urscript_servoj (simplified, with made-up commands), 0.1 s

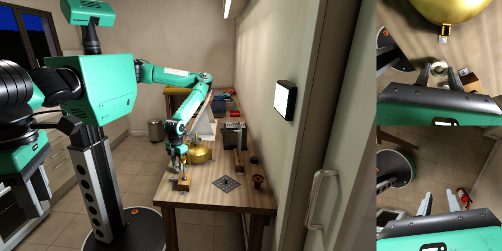R joints 129 93 -117 112 92 -102 -18, 424 -552 325, 0 -1 -100, 61 -79 0, 34. L joints 79 20 -115 113 -112 68 -14, 415 30 39, 1 0 -100, 92 -39 1, 41. Torso joints 771. Base. Camera 789 -705 566, -36 86 -36, 93 37 -5
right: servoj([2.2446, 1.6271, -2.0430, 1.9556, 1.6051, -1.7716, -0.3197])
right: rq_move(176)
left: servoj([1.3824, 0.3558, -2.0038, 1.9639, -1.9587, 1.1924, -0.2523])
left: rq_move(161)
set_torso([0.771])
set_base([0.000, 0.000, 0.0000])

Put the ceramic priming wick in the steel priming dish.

right: servoj([2.2448, 1.6272, -2.0427, 1.9568, 1.6051, -1.7720, -0.3187])
left: servoj([1.4531, 0.4170, -1.9668, 2.0364, -1.8900, 1.2307, -0.2795])
left: rq_move(174)
set_base([0.000, 0.000, 0.0003])
